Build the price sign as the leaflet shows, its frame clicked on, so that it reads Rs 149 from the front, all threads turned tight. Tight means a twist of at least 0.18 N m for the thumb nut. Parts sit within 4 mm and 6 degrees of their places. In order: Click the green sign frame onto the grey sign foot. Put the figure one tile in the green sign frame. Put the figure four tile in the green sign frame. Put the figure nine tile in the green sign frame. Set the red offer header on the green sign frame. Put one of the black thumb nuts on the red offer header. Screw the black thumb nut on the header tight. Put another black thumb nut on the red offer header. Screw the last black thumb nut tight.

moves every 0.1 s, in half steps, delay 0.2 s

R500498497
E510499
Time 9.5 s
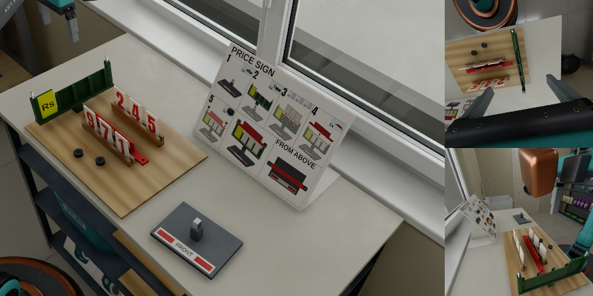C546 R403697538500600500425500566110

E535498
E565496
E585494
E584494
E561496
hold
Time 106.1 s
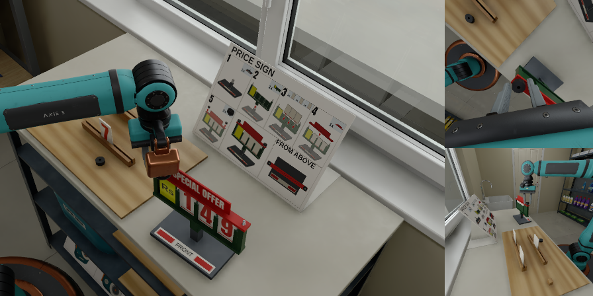C546 R474721444499600499594501534034

R499496499501366499500
R497496500500368500500
R497498499500368500500
R498498498500368500500
R498498500502366500500
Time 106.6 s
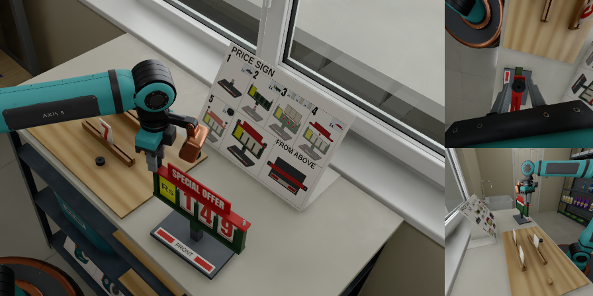C546 R474721444500600500521500598034

R498498500502366500500
R498498499502368501500
R498498499500368500500
R497498500500368500500
R497498499500366500500
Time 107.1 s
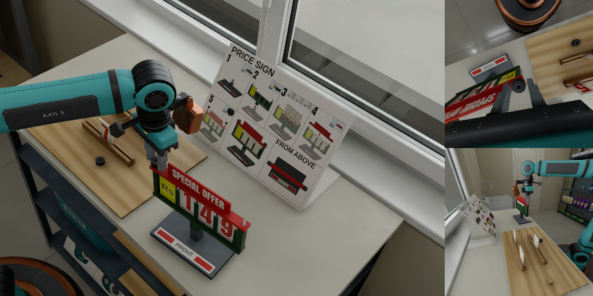C546 R474721444500600500428500570034

R497498499500366500500
R498498498502368500500
R498496500502368502500
R498496500500368502500
R498498499500366500500
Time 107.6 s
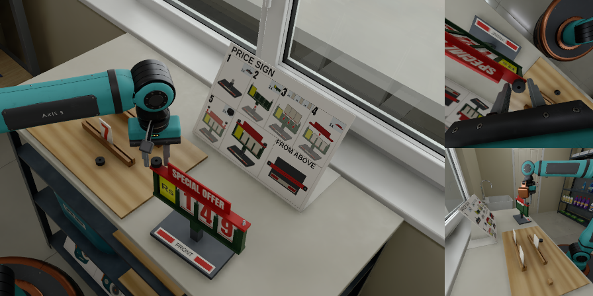C546 R474721444500600500403500476034

R498498499500368500500
R497498500500368500500
R497498499500400500500
R497498499500442500500
hold
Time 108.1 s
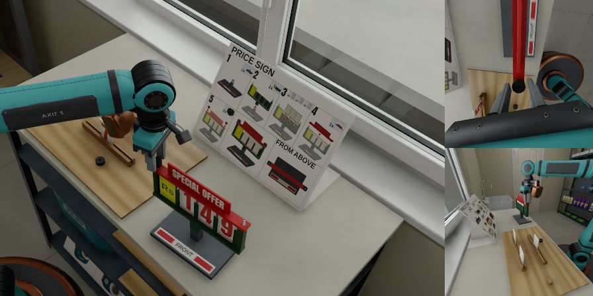C546 R474721444500600500468500405034

hold
R498498500
R498498500500502500466
hold
hold
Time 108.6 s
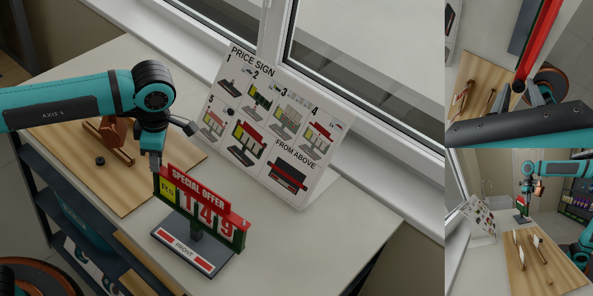C546 R474721444500600500493500400034

R496498500500500500500
hold
R496498500500532500500
R498498498500578500500
R498498498500616500500
R498498499500632500500
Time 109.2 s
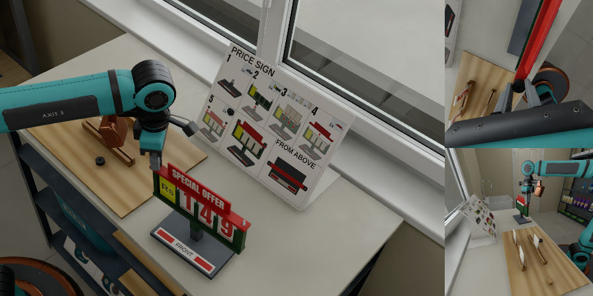C546 R474721444500600500488500401025

R497498499500636500500
R497498500500636500500
R497498500500636500500
R497498501500636500500
R498498499500636500500
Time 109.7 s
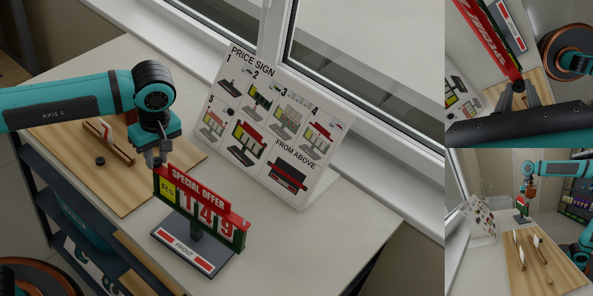C546 R474721444500600500413500451025

R498498500498636500500
R498498500498636500500
R497498499500636500500
R497498499500636500500
R497498500499636499500
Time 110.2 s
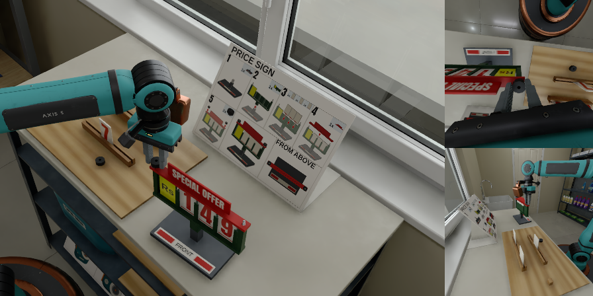C546 R474721444500600500414500550025

R498498499498636499500
R498498499500636500500
R498498500500636500500
R498498500498636500500
R498498498498636500500
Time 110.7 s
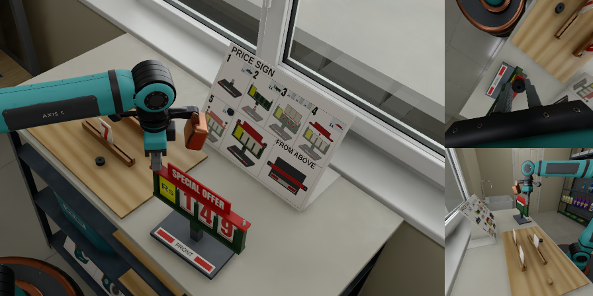C546 R474721444500600500499500600025

R497498499499638498500
R497498499499638498500
R499498499497636500500
R498498499499636502500
R498498499500636500500
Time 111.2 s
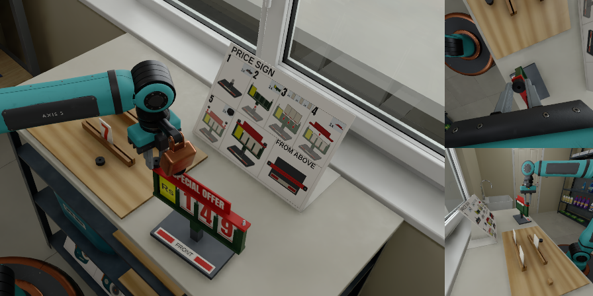C546 R474721444500600500586500552025

R498498500500636500500
R498498498500636500500
R498498499500636500500
R497498499500616500500
R497498500500572500500
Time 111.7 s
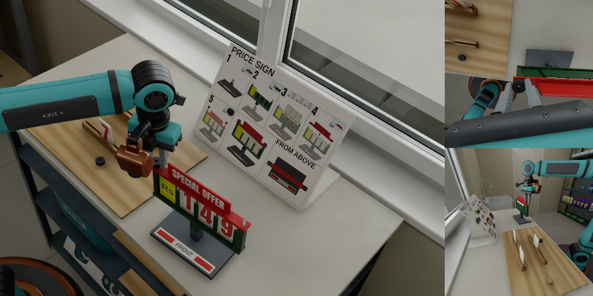C546 R474721444500600500588500453025

R496498499500532500500
hold
hold
hold
R497498498500484500510
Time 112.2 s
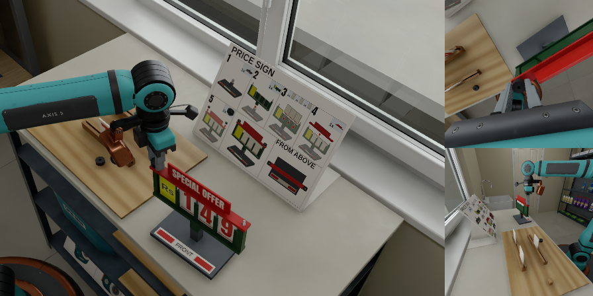C546 R474721444500600500552500415025

R497498498500464500509
R498498499500428500500
R497498500500396500500
R497498500500376500500
R497498500500368500500
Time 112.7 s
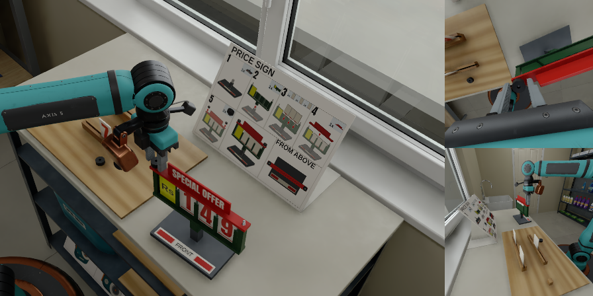C546 R474721444500600500573500432034

R497498499500368500500
R498498499500366500500
R498498500500366500500
R498496500500366500500
R498496499500368500500
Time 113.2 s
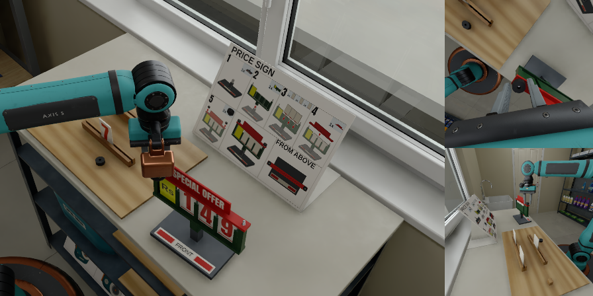C546 R474721444499600500597501524034

R497498498501368498500
R496498499501368499500
R497498500502368499500
R498498501500368500500
R498498500500366500500
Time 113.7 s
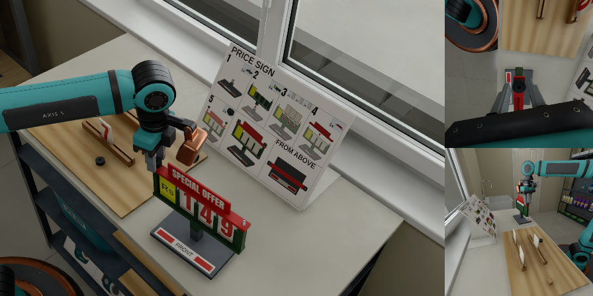C546 R474721444500600500531500595034

R498498498500366500500
R498498498502368500500
R498498499502368501500
R497498501502368501500
R497496500500366500500
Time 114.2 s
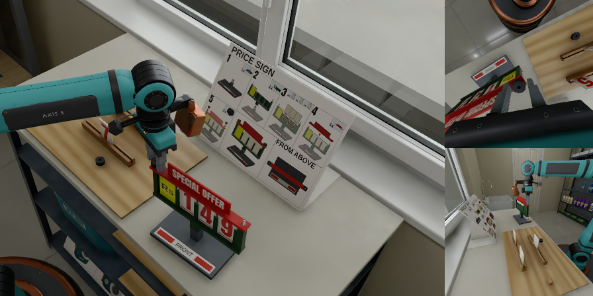C546 R474721444500600500436500577034

R497496499500366500500
R497498499500368500500
R498498498500368500500
R498498498500368500500
R498498500500366500500
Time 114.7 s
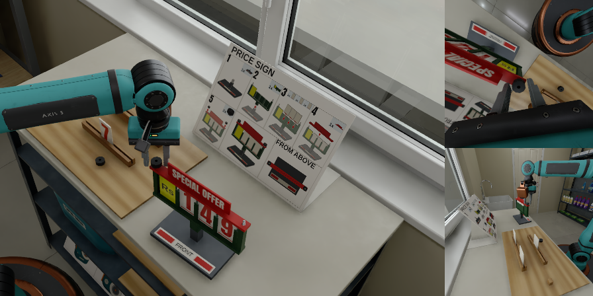C546 R474721444500600500401500487034

R498498499501368503500
R497498500500368503500
R497498500500368500500
R497498499500398500500
R497498499500442500500
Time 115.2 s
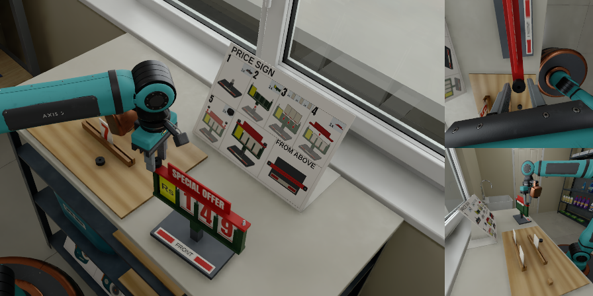C546 R474721444499600500459500409034

hold
hold
hold
R498496500500502500466
hold
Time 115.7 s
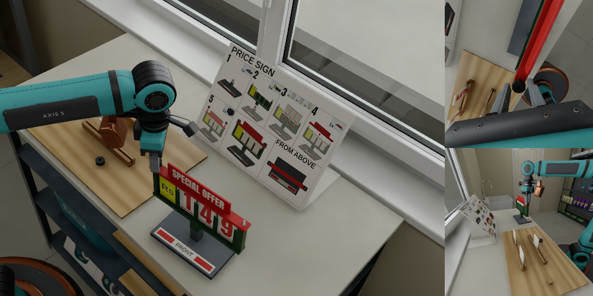C546 R474721444499600500493500400034

hold
hold
hold
R498498498500532500500
R498498498500578500500
R498498498500616498500
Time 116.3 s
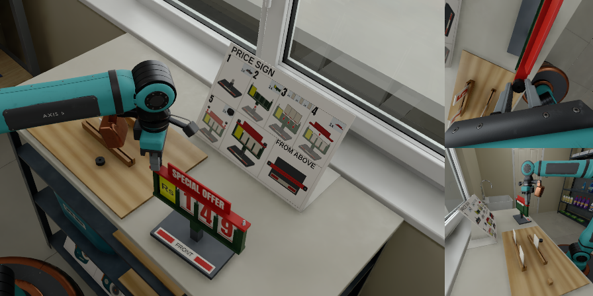C546 R474721444499600500492500400026

R498498499499632498500
R497498499499634498500
R497498500499636498500
R497498500498636499500
R498498499500636500500
